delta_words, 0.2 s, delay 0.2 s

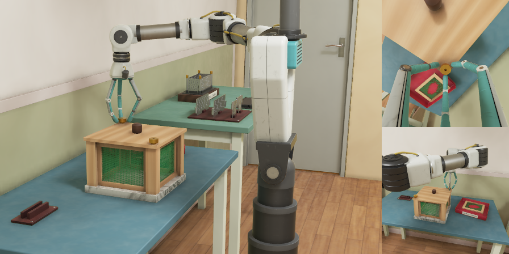R -236 445 2049, 0 100 0, -97 0 25, 37, tips 0 -25 199, 22 12 200, -21 13 200. Base. Camera 1407, 0 22 97, 100 -2 0

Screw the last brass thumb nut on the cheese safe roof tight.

R away 1 ccw 2 close 6t500504500i495497500m505497500 B500500500
